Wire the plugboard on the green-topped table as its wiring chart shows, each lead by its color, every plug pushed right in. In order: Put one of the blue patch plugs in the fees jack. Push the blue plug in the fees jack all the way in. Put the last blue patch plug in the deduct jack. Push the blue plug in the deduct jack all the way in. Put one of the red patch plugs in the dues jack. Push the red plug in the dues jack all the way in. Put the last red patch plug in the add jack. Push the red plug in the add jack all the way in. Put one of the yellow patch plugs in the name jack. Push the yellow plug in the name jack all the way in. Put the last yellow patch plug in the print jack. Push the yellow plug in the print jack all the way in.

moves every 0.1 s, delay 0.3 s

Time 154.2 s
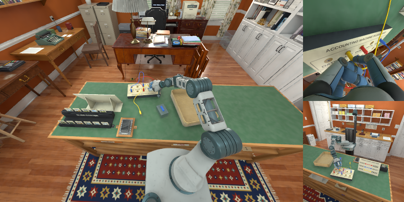C551 R495670429440565546447424539000t500520631i510500656m500481596r490500656e557592345 E501551

Ri482500489r518500490
R499499500r519500489
R499501500
hold
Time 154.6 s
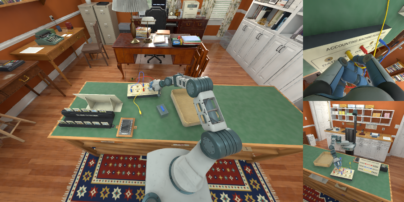C551 R495669428441567545447426541000t500520631i510500658m500481596r490500658e557590343 E501551

hold
Ri507500500r492500500
Ri509500500r491500500
hold
Ri508500500r492500500
Ri503500500r498500500
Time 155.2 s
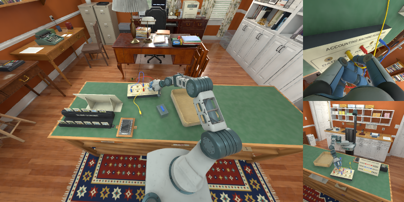C551 R495669428440567545447426540000t500520631i511500657m500481596r488500658e557590344 E501551

Ri501500500r501500500
Ri499500500
hold
R500502500r501500499
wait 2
